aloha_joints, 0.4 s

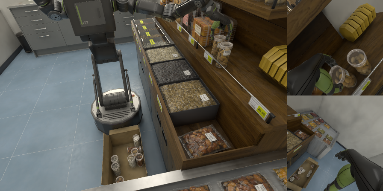R joints 145 15 -87 91 -72 97 -103, 361 15 1314, 0 0 -100, 100 0 0, 96, tips 15 -12 123, 21 106 124, 4 106 125, -13 107 122, -28 104 102. L joints 55 63 -20 66 24 -93 50, 474 692 1026, 1 6 -100, -28 -96 -6, 54, tips 15 -12 124, 24 -80 125, 7 -82 126, -10 -43 56, -22 -42 51. Torso joints 409. Camera 1291 162 1419, -75 8 -66, 17 98 -8
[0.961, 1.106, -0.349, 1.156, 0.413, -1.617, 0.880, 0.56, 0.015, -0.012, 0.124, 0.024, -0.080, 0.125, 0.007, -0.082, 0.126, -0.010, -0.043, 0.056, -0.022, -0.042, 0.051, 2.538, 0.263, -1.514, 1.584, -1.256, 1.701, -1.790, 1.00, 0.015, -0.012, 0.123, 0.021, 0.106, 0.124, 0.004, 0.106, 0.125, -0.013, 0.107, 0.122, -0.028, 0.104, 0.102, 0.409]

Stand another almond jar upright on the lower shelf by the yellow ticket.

[0.961, 1.106, -0.349, 1.156, 0.413, -1.618, 0.879, 0.64, 0.015, -0.007, 0.124, 0.024, -0.084, 0.125, 0.007, -0.086, 0.126, -0.011, -0.043, 0.056, -0.022, -0.042, 0.051, 2.538, 0.263, -1.514, 1.584, -1.256, 1.701, -1.790, 1.00, 0.015, -0.012, 0.123, 0.021, 0.106, 0.124, 0.004, 0.106, 0.125, -0.013, 0.107, 0.122, -0.028, 0.104, 0.102, 0.409]
